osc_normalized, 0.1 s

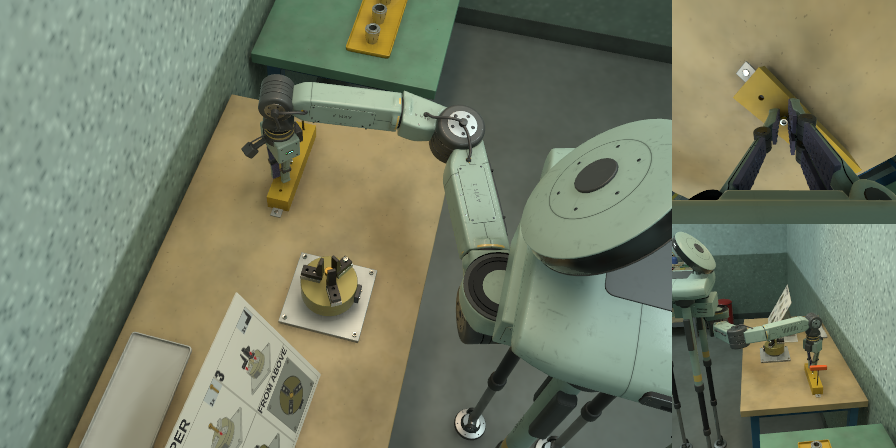R 723 -273 59, 0 0 -100, 73 -68 0, 9. Base. Camera 349 616 1351, 14 -52 -84, -96 -29 1

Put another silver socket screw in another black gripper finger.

[0.000, -0.001, 0.021, 0.000, 0.000, 0.000, 1.00, 0.000, 0.000, 0.000]
